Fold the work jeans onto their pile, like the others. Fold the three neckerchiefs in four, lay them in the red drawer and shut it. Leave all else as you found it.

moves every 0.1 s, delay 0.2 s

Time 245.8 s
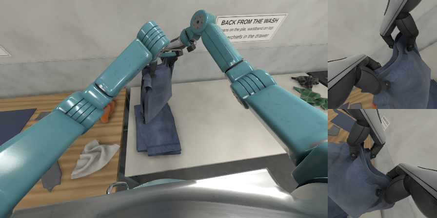C552 R506579382492600505412491547005t515540622i519560625m505560625e566559313 L485579363497600508537509408008t517464624i525442625m504441625e443564296 E492552

Rt504524489
hold
hold
hold
L500499500
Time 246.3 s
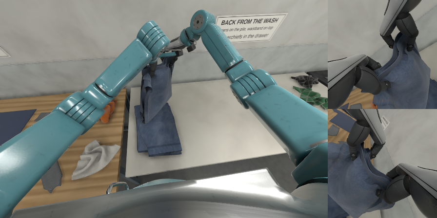C552 R505579382492600505412491547005t515540622i519560625m505561625e565559313 L485579363497600508537509408008t517464624i525442625m504441625e442564297 E492552

hold
L500499499
L500499499
hold
hold
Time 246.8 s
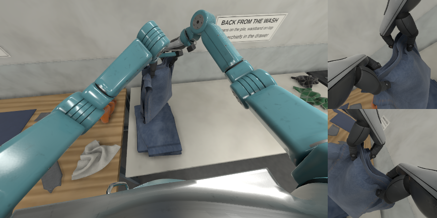C552 R505579382492600505412491547005t515541622i519560625m505561625e565559313 L485579363497600508537509408008t517464624i525442625m504441625e442564297 E492552

hold
hold
hold
hold
hold
